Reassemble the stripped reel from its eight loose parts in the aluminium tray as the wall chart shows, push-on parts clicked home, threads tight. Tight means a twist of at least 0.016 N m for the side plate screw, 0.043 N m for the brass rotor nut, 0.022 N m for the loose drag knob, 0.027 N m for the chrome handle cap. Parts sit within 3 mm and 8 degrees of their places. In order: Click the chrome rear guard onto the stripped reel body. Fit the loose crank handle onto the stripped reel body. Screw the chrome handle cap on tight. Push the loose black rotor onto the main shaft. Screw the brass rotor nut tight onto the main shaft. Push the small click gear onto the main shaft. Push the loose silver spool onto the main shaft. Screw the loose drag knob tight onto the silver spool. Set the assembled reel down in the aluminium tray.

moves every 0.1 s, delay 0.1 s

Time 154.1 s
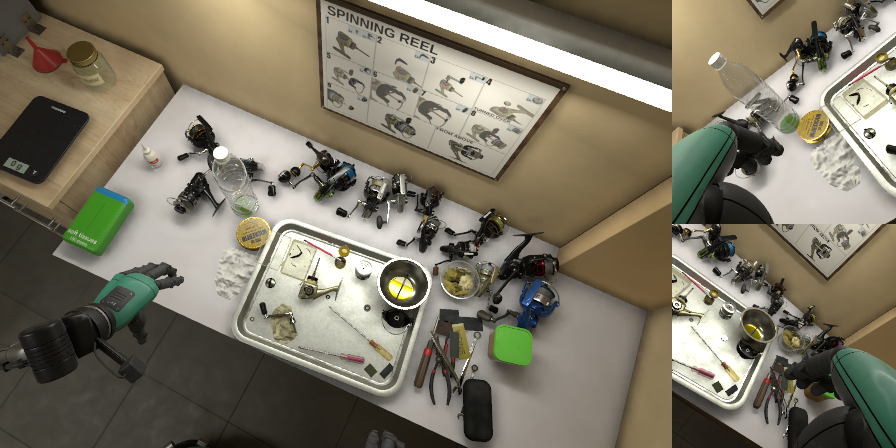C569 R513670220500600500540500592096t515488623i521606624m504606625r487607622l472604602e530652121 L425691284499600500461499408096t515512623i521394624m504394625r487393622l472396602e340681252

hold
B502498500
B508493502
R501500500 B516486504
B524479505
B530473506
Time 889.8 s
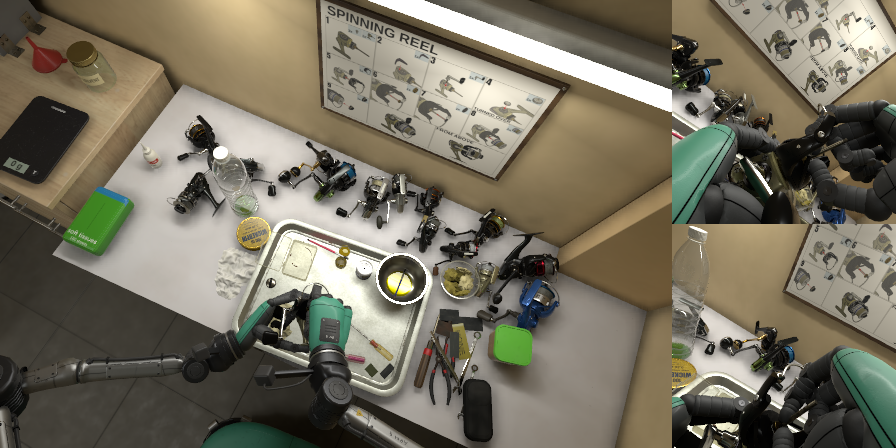C569 R494705288477591536528471592000t517535606i519554606m507544563r490541557l479541552e567674199 L490713279599505485485499401075t516498625i523405625m505411625r490457555l478458551e360691249

R499500501494516501500r499501499
R500500500496511500500r499501499
Rr500502499
Ri501492497
Rr500501500
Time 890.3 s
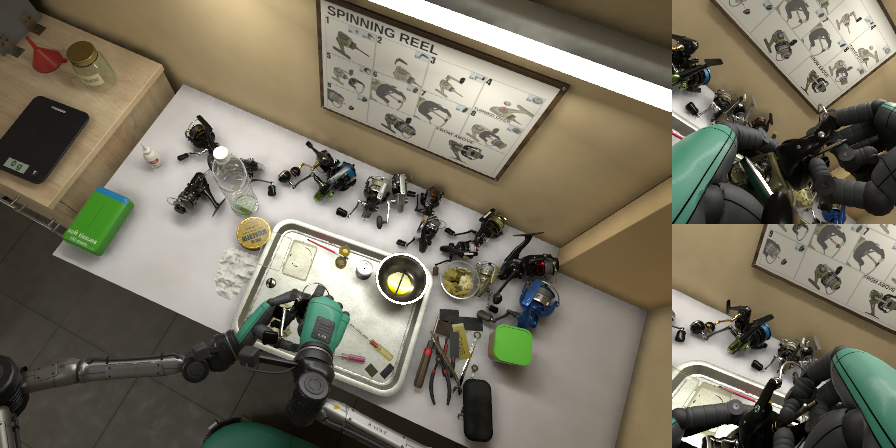C569 R494705287482593533543477587000t516536606i519554607m507545563r490543556l478542551e564674204 L490713279599505485485499401076t515499625i523405625m505411625r490457555l478458551e360691249

R500501501t504514491
R500501501499504500500
R500501501497509500500t501510496i502490494e491496511
R500501501496514501500 Lt501462496i500530499
R499501501495516501500t501510495i502489493
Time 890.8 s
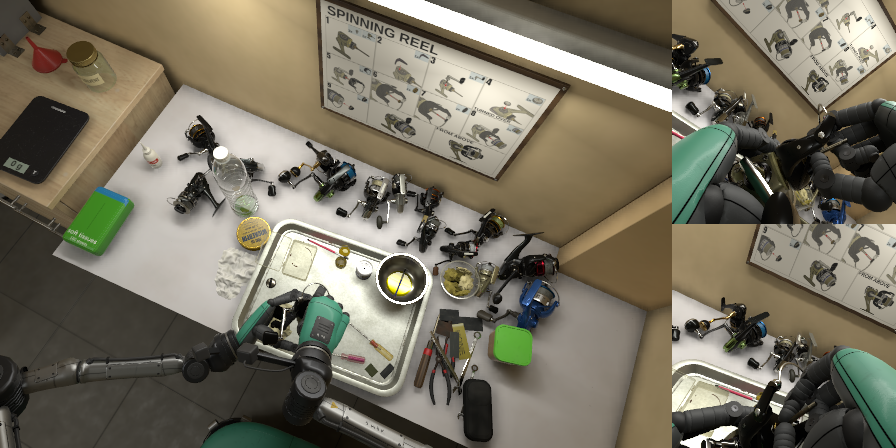C569 R494705287484593532550480584000t518539604i519553607m507545563r490543556l478542551e561673207 L490714279599505485485499401075t515498625i523405625m505411625r490457555l478458551e360692249

R500501501496513500500 Li500529500
R500501500497507500500
hold
R500501500500501500500
Li499530500
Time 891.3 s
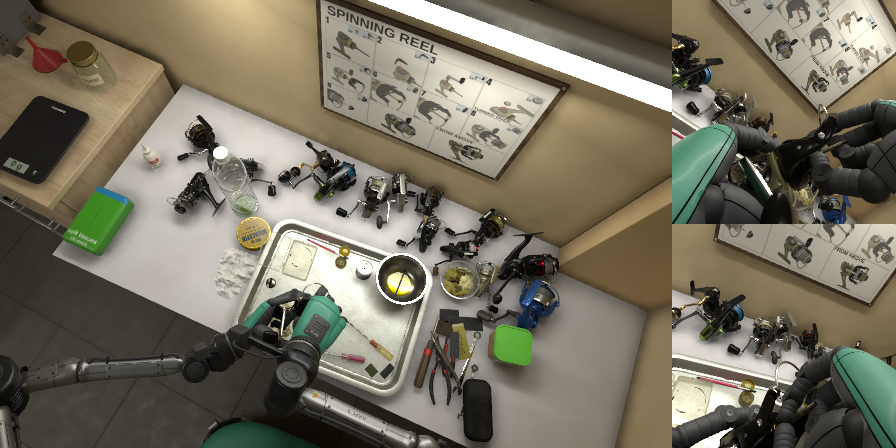C569 R494705287487595529561484577000t518539605i520553607m507545563r490543556l478542551e557673210 L490714279599505485485499401075t514498625i523405625m505411625r490457555l478458551e359691249

hold
Rt501508497i501492495
R500501499501499499500t500503499i500497498
R500500498501498499500t500499500i500501500
R500500497502496499500t500498500 Lt503462496i500531499
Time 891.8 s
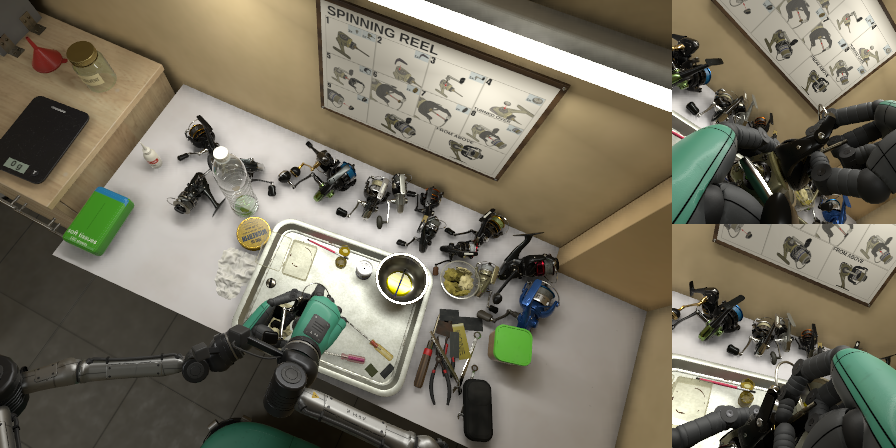C569 R494705287488594531561483577000t517539605i521553607m507545563r490543556l478542551e558673210 L490713279599505485485499401076t513498625i523405625m505411625r490457555l478458551e360691249

R500501498503491499500t501497500i500502500
R500501498507480499500t500497501i499503500
R501501499510469499500t500496501i499503500e529503465
R502500499511465499500 Lt505461497i498530499
R502500499511466499500
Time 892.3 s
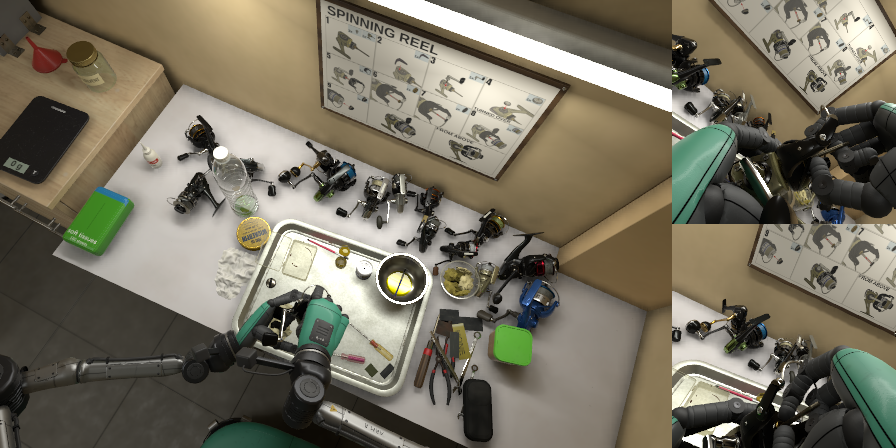C569 R494705287480591535534473590000t518535604i520557607m507545562r490543556l478542551e568674198 L490713278599505484484500401075t513499625i524406625m506411625r490457555l478458551e360691249

R501501499510471499500t500498501
R500501500508478499500
R500500501504487500500 Lt506461496m499509500
hold
R500499500501499500500t499500501i500499500
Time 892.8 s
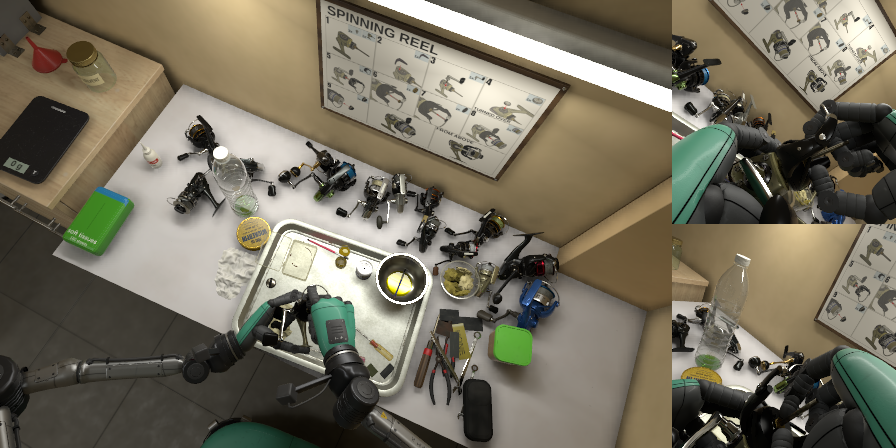C569 R494706287468587536498461592002t518534605i520557608m507545562r490543556l478542551e573675190 L490713278599505485485500401075t515499625i524406625m506411625r490457555l478458551e360692249

hold
Li499529500
hold
R500500500499501500500t500504501i499500500m500499512r500497510l501497509
R499501501499503500500 Li498531499
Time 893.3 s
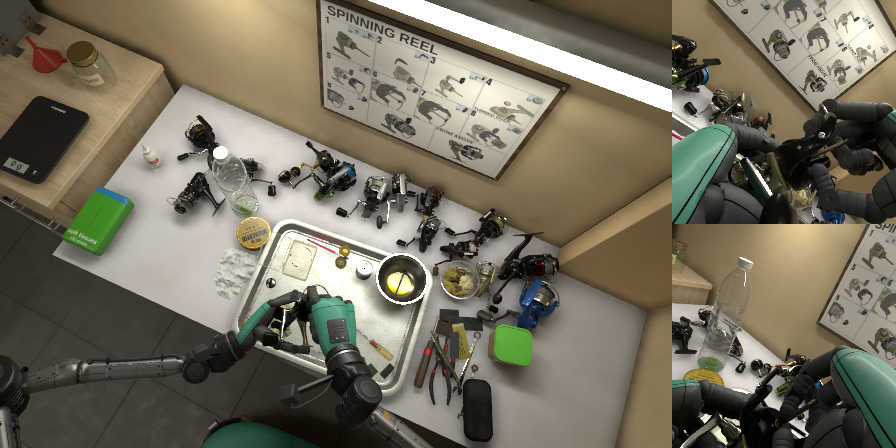C569 R494705287468587537498461592001t517535605i520557608m507544565r490542558l478541552e573675189 L490713278599505484484500401076t515499625i524405625m506411625r490457555l478458551e360692249

R499500501499504500500e497498505
R499500501498505500500t501499500i500498499e498496505 Li499529500
R499500502498505500500t501503498i501494497m500500498r500500499l500500499 Li499528500
R499501502498505500500t502507496i502490495m500500497r500500497l500500497
R499500502498508501500t502510495i502491495m500500497l501500497 Li499529500
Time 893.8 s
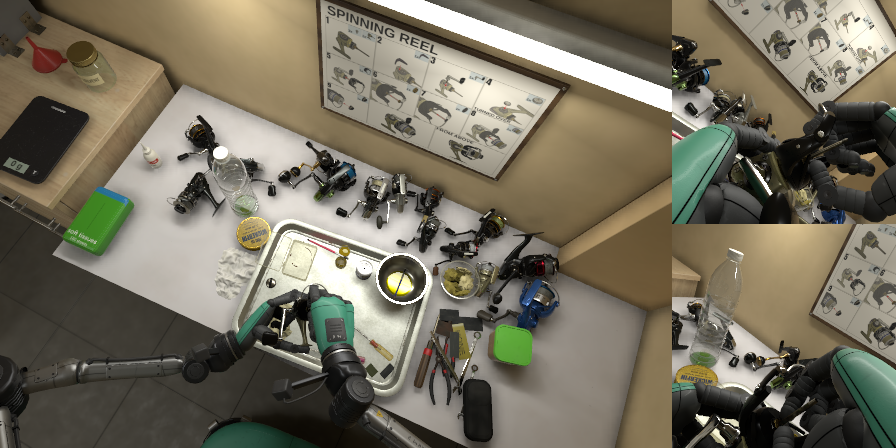C569 R494706288471588536506464593000t517536605i519555607m507544572r490540564l479539558e572674192 L489713279599505485485500401075t516499625i523405625m505411625r490457555l478458551e359691249

R499500501496514501500i501491496m500500497r500500497l501501497
R498500500493519501500i500493497m500500497r500500497l501501497
R498500500492521501500i500494498m500500497
R499500500493522501500i501495498m500500497r500500497l500500498
R499501500493522501500m500500497r500501497l500500498e481496525
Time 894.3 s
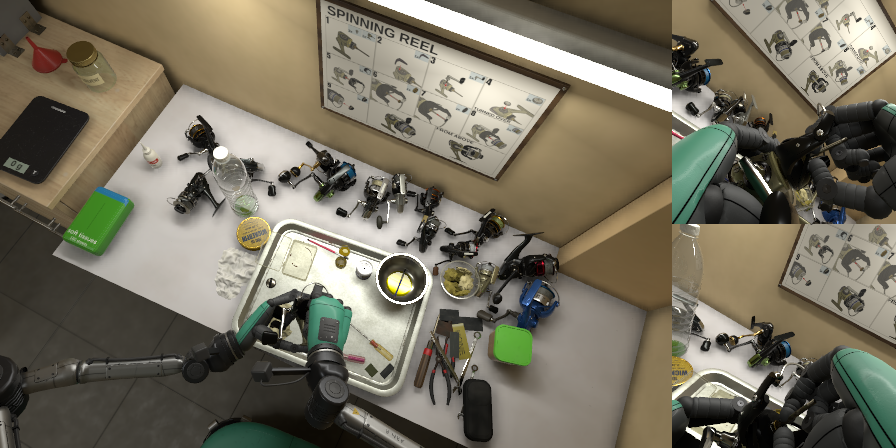C569 R494706287479591534534474590000t516536606i520554606m507544568r490540560l479540554e566674200 L489714279599505485485499401075t516498625i523405625m505411625r490457555l478458551e359691249

R499501501493523501500m500500497 Lt502462497i499529500
R499500501492523500500m500500497l500501499
R499500501493519500500m500501498r500501499l500501499
R499500501497511500500t503511493l500501499
R500501500499504500500t503512493i500494497m500501499r500501499l500501499
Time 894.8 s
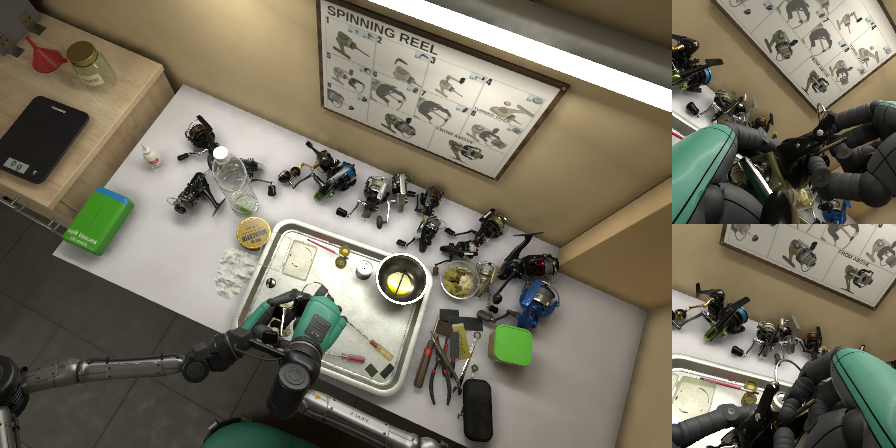C569 R494706287487595530561484577000t516536606i520554606m507545564r490541557l478541552e557673210 L489714279599505485485499401076t516498625i523405625m505411625r490457555l478458551e359691249

Rr499501499
hold
Rt503509495i501495498r500501499 Lt501462497
R500500500501500499500t501503498i500498499r501500500
R500500498502498499500t500499500i500501500
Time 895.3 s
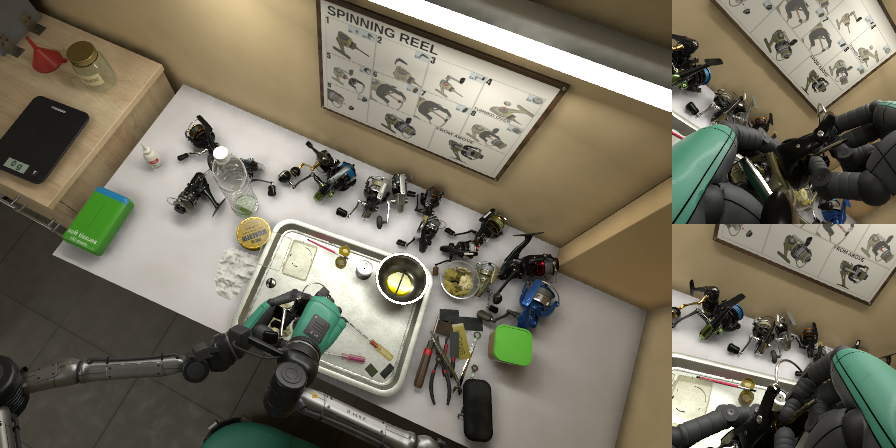C569 R494706287488595530562484577000t516536606i519554606m507545563r490543556l478542551e557673210 L489713279599505485485499401076t515499625i523405625m505411625r490457555l478458551e360691249

R500500497503495499500t500499500 Lt502462496i499531499
R500500497504491499500t501498500i500502499
R500500499507480499500i500501500e520500478
R501501499510469498500t500498501
R502500499511465498500t500498501
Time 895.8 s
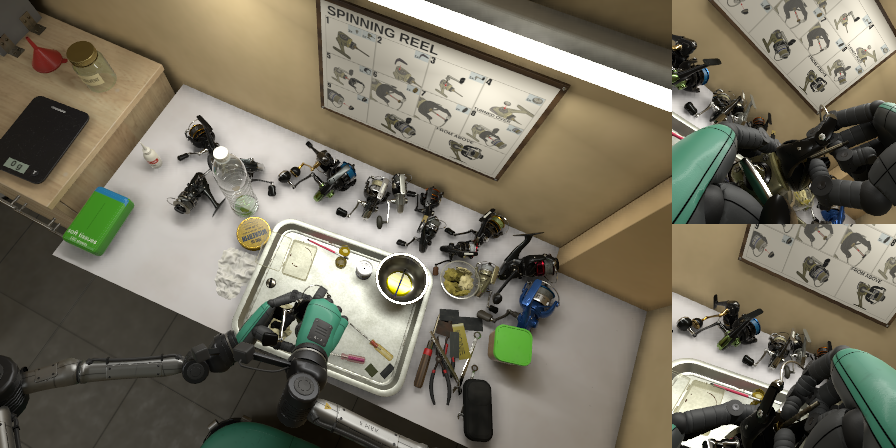C569 R494705287482592535539474588001t516535605i519557607m507545563r491542557l478542551e565673202 L490713278599505484484500401075t514499625i523406625m505411625r490457555l478458551e360691249

R502501499511466499500
R501501500509471499500t499497502
R501501501507478499500t501501501i500499501m499498511r499498509l501497508e512497480
R500501501505487500500t501503501i500497501
R499500502i500496501 Lt505461497
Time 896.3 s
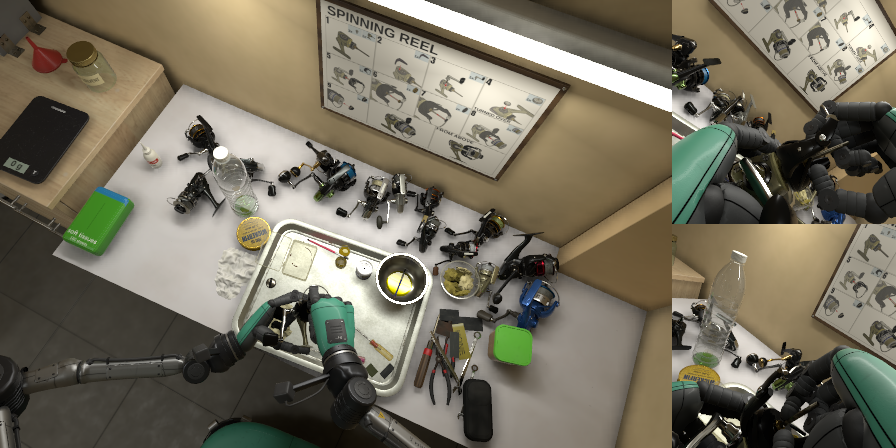C569 R494706287468588537499461592000t517535606i519556608m506543571r490540564l479539557e573674190 L490713278599505484484500401076t513499625i523406625m505411625r490457555l478458551e360691249

Rt501503500i500501500m500501503
R499500502t501502499i501497498m500501500
Rt501507496i501493495m500500497r500500497l500501498 Lt505461497i499529500
R500500502499502500500t501509495i502489494l501500497 Li499528500
R500500501497508500500t501510495m500500497r500500497l501500497
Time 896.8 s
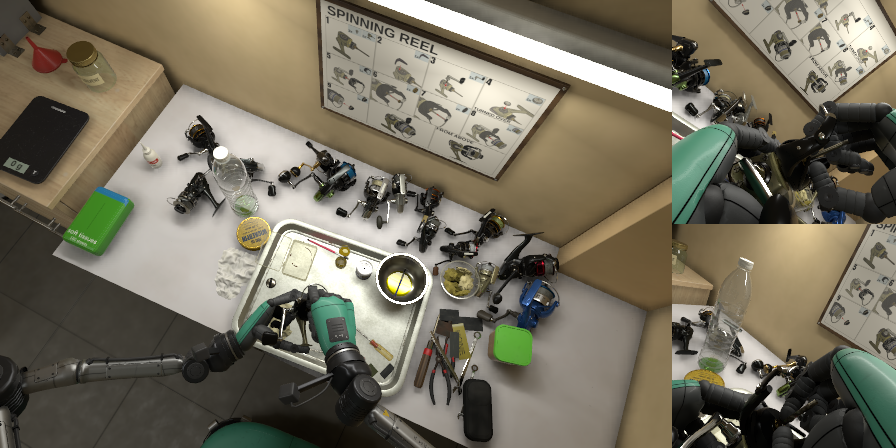C569 R494705288468587537498461592000t518536606i519555606m506543571r490540563l479539558e573674190 L490713279599505485485500401076t515499625i523405625m505411625r490457555l478458551e359691249

R499500501495515501500t501510495i501492497m500500497r500500497l501500497 Li499531499
R498501500493520501500i500494497m500500497r500500497
R498501500493521501500m500500497l500500498 Li499529500
R499501500493521501500m500500497r500501497l500501498e485497523
R499501501493520501500t502511494i501493497m500500497
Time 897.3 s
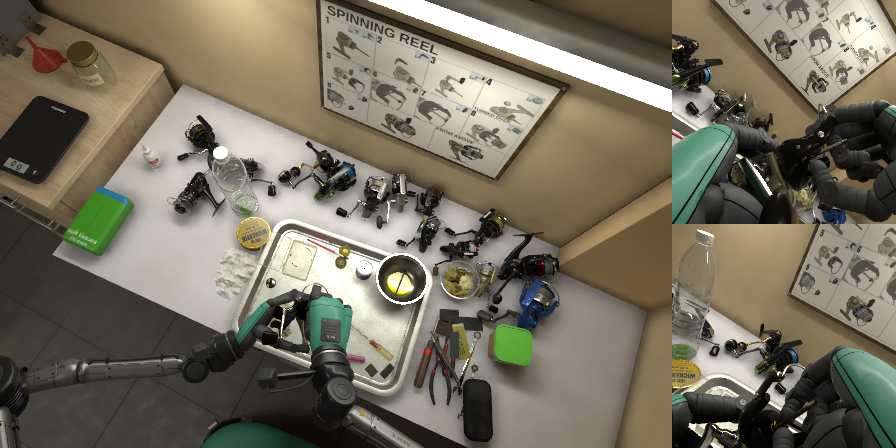C569 R494705287477590536527471592000t517536606i519554606m506543567r490540560l479539554e568674198 L489714279599505485485499401076t515499625i523405625m505411625r490457555l478458551e359691249

R500501501495514500500m500500497r500501498l500501498
Rt502511493m500501498r500501498
R500501500m500501498l500501499
Rr500501499l500501499
Rm500501499r500501499l500501499
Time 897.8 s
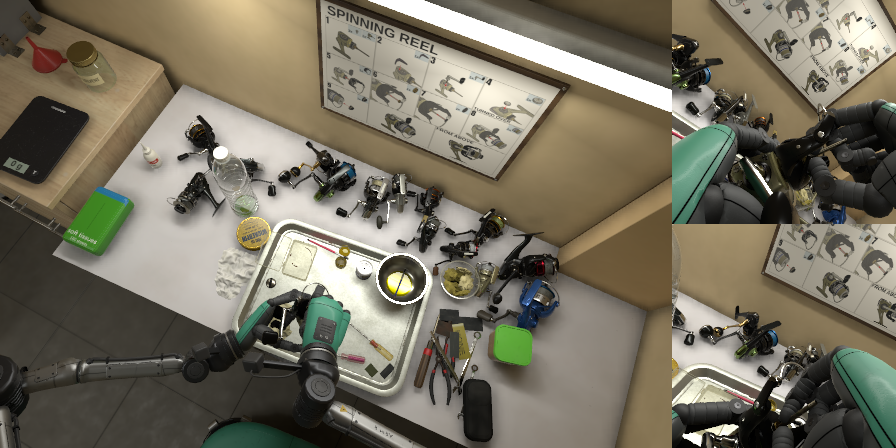C569 R494705287480592534538475589000t517536606i519554607m506544563r490542557l478541552e565674202 L490714279599505485485499401076t515499625i523405625m505411625r490457555l478458551e360691249

R500501501498505500500l500501499
R500501501496512501500r499501499
R499501501494518501500
R499501501493521501500
R499501501495517500500t502511494e483495518
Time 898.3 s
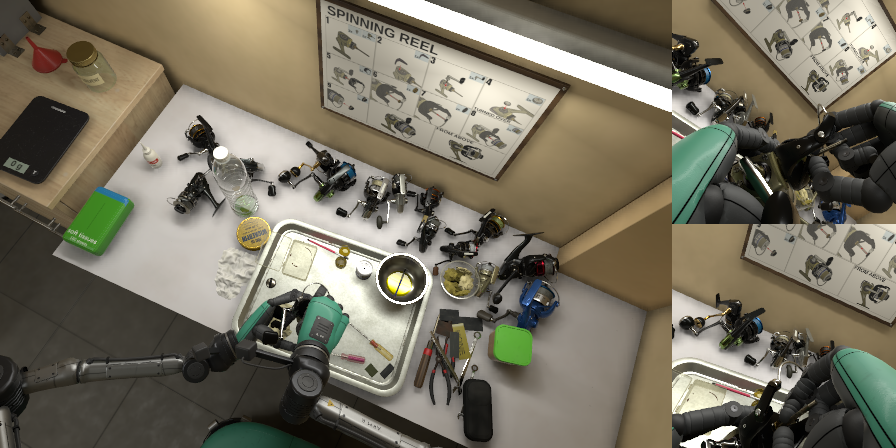C569 R494706287485594531555482581000t517536606i519554607m506545563r489543556l478542551e560673208 L490714279599505485485499401076t516499625i523405625m505411625r490457555l478458551e360691249

R500501500497509500500
R501501499499503499500t501506497i501496498
R500501498501500499500t501500500i500499500 Lt502462497i500528500
R500500498502498499500t500499500i500501500
R499500497503494499500t500498500i500502500 Lt502462496i499531499
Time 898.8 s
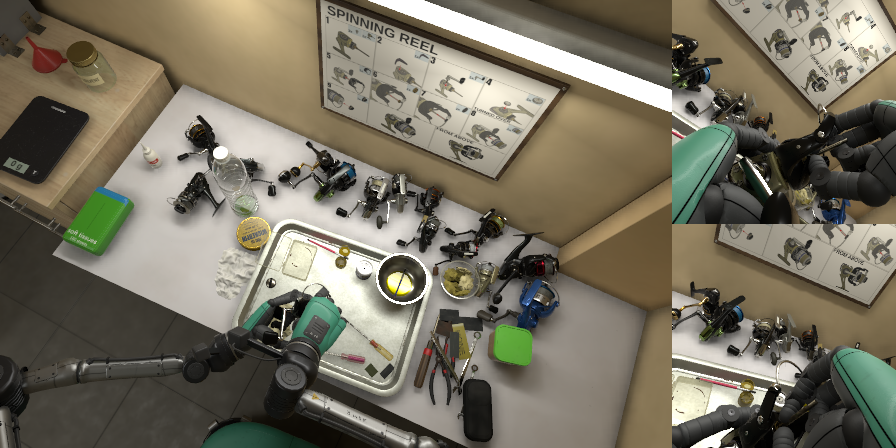C569 R494706287488594531560482578000t517535606i519554606m506545563r489543556l478542551e558672210 L490713278599505484484499401076t515499625i523405625m505411625r490457555l478458551e360691249

R500501498505486499500t500498500i500503500
R501501498508474499500
R502501499510466499500t500498501
R502500499512465498500t500497501e528503460
R502501500511469499500
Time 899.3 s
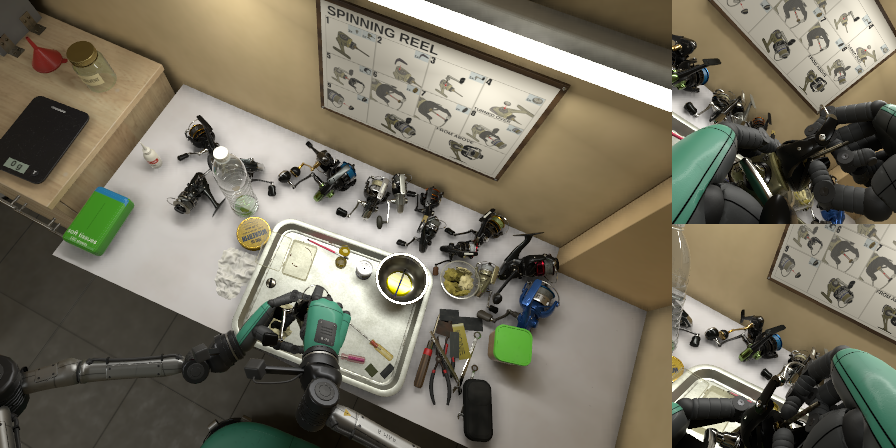C569 R494706287476590536523469592001t517534605i519557607m506545563r489543556l478542551e569674197 L490713278599505484484500401076t513499625i523406625m505411625r490457555l478458551e360691249

R500501500509474499500
R500501501506482499500t500502502i500497502m500498511r501497510l501497509
Rt500503502i499501501 Lt505461497
R500500502
Rm500501503
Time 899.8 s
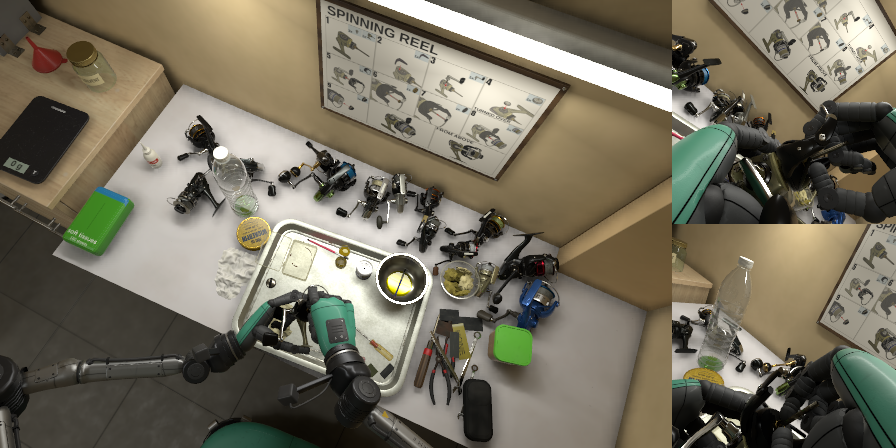C569 R494705287468587537498460592000t518536606i518557608m506543573r490540565l479539559e573674190 L490713279599505484484500401076t514499625i523406625m505411625r490457555l478458551e360691248

R500500502t500502499i501495498m500501500r500501500l500500499 Li499528500
R500500502t501506497i502490496m500500497r500500498l500500497
R500500502498505501500t501509495i502488494r500500497l501500497
R499500501495515501500i502490495m500500497r500500497l501501497 Lt505461497i499531499
R499501501492523501500i502493497m500500497r500500497l501501497e489500521
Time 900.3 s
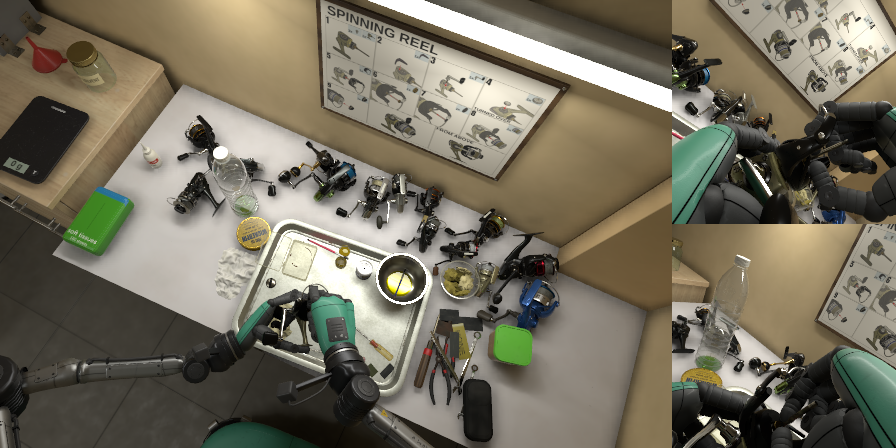C569 R494705288470588537505463593000t518535606i519554606m506543570r491540563l479539556e572674192 L490713279599505485485499401076t515499625i523405625m505411625r490457555l478458551e360691248

R499501501491526501500t501507496i501496499m500500497r500500497
R499501501491526501500t500504497i498499500m500500497l500500498 Li499528500
R499500500491526501500m500501499r499501499l500501499
R499501500491527501500i499499501l500500501e477495530
R499501500492527501500t502505498i500499501m500500501r499501501
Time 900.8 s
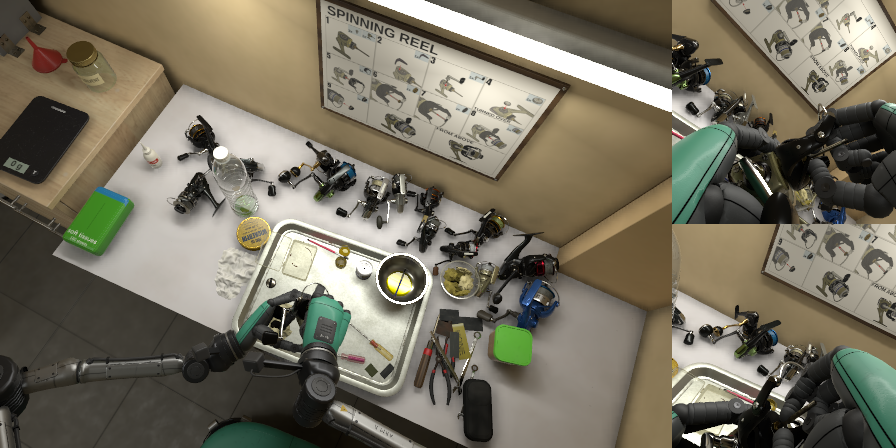C569 R494706287483593533546478586000t517535606i519554606m506544567r490541560l479540554e563673205 L490713279599505485485499401076t515499625i523405625m505411625r490457555l478458551e360691249

R499501501493521501500m500500502
R499500501496512500500i500497499m500500501
R500500500499504499500t501502499i500498499
R500500498501500499500t500499500i500500499m500500499r500500499
R500500497502497499500i500501500
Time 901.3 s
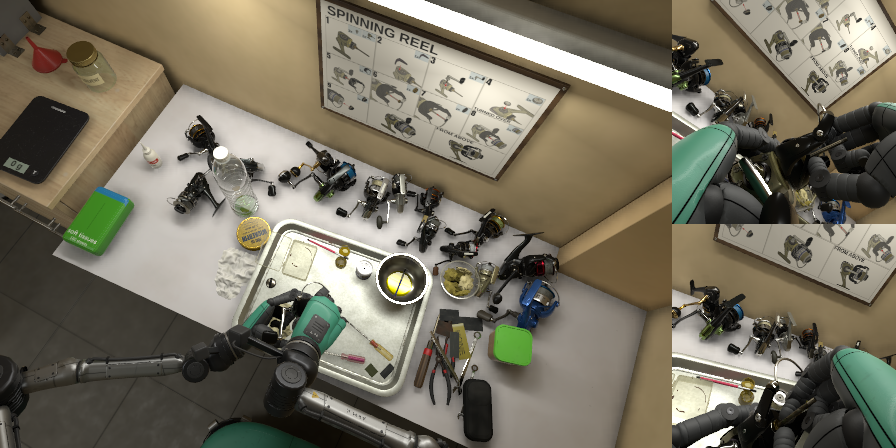C569 R494706287488595530561483577000t516536605i519555608m506544568r490541561l479540555e558672210 L490713279599505485485499401076t516499625i523405625m505411625r490457555l478458551e359691249

R499499497503494499500t500498501i500502500 Lt503462496i499530499
R499500498505486499500t500497501i500502500 Li499531499
R500500499508475499500e526502471
R502501499511467498500 Li499529500
R503500499512465498500t500497501
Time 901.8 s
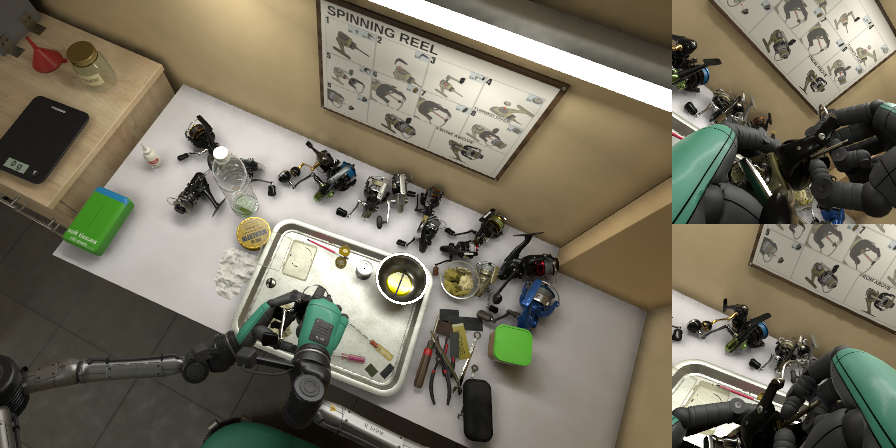C569 R494705287480591535534473590001t517534604i519558608m506544568r490541561l479540555e566673200 L490713278599505484484500401075t515499625i523406625m505411625r490457555l478458551e360691249

R502501499511468499500 Li499530499
R501501500508474499500t500497502
R500501501506483500500t501502502i500495500m500500507r500500506l500499505
R500500502503491500500i499500500
R500501502t501503501
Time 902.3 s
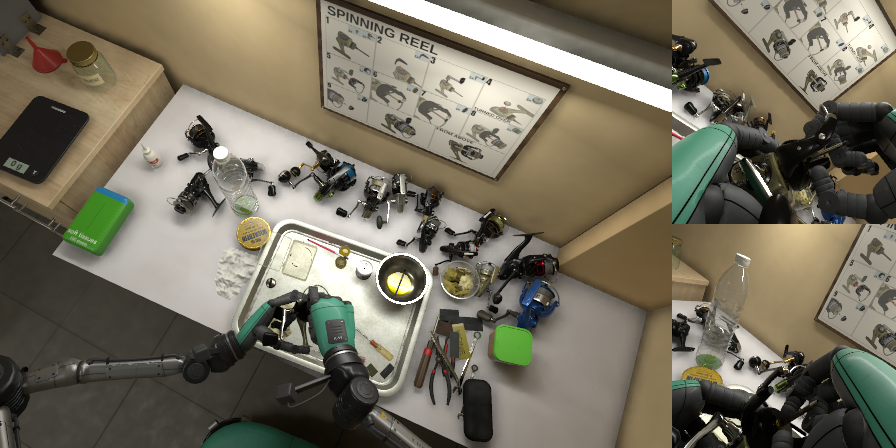C569 R494706287468587537498461592000t518535606i518557608m507543573r490540565l479539559e573674190 L490713278599505484484500401076t514499625i523406625m505411625r490457555l478458551e360691249

R499501502t500503501i500501500r500500501
R499501502t500499501 Li498528500
R499500502t500500499i501496498m500500499r500500499l500500499e499497502
R500500502499505500500t500504497i501493496m500500497r500500497l501500497e498498505
R499500501496512501500t501509496i502490494 Li499530499
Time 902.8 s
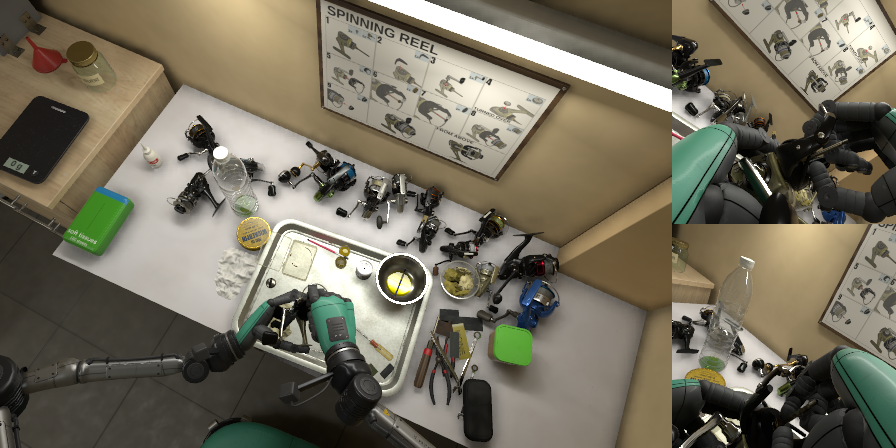C569 R494705288468588537499461592000t518536605i519556607m507544573r490540565l478539559e572673190 L490713279599505485485500401075t515499625i523405625m505411625r490457555l478458551e360691249

R499501500494519501500t501510496m500500497r500500497l501501497
R499499500493521501500t501511495m500500497r500500497l501500497
R499500500493521501500t501510495i501494498m500500497r500500497l501500498 Li499527500
R499500500493521501500t502511495i501493498m500500497r500500497l500500498e484496523
R499501501494517500500t503511494m500500497r500500497l500500498
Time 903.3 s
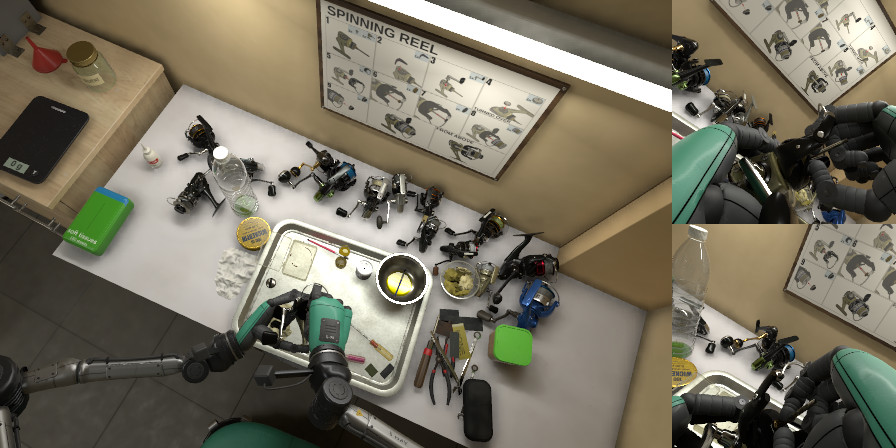C569 R494706287478591535530472591000t516536606i520554606m507544568r490540561l479539555e567674199 L489713279599505485485499401075t515499625i523405625m505411625r490457555l478458551e359691249

R499501501497510500500m500500497l500500498 Li499529500
Rm500500497r500501497l500501498
R500501500m500500497
Rm500501498l500501499
Rt502509496i500495498
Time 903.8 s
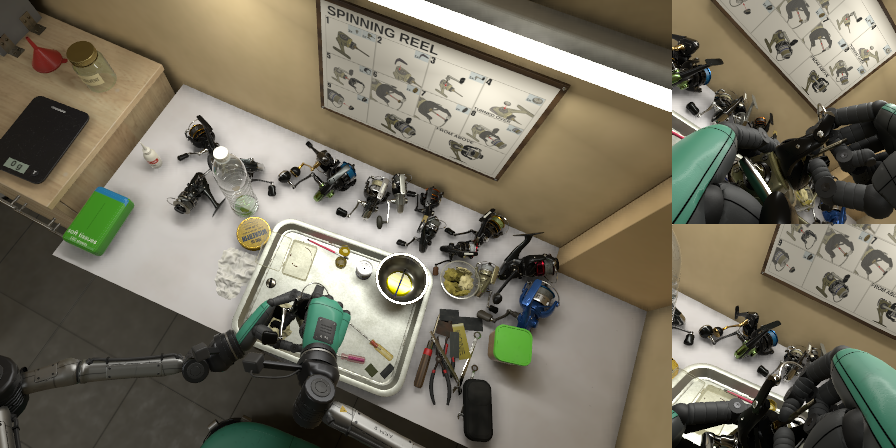C569 R494706287480592534538475589000t516536606i520554607m507544564r490541557l478541552e565673202 L489714279599505485485499401075t516499625i523405625m505411625r490457555l478458551e359691248

R500501499500499500500t501503498i500498499m500500501
R500501498501498500500t500499500i500501500r500500501
R500500497502496499500t500498500l500499501 Lt502462496i499530499
R500500497503492499500t500497500i500502500 Li499531499
R501501498506483499500t500498500
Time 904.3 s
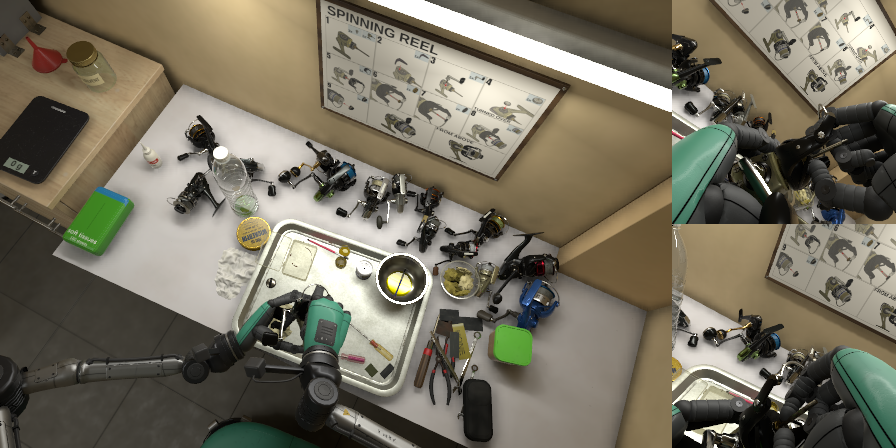C569 R494705287479591535532472591000t516535605i519556606m507544565r490541558l478540552e567674199 L490713278599505484484500401075t514499625i523406625m505411625r490457555l478458551e360691249

R501501499509476499500i500501500
R502501500511472498500t500499501e516501472
R502501501510472498500t501501502i499502502m500499510r500499508l501499507
R501501502506481499500t501503501
R500500502i499501501
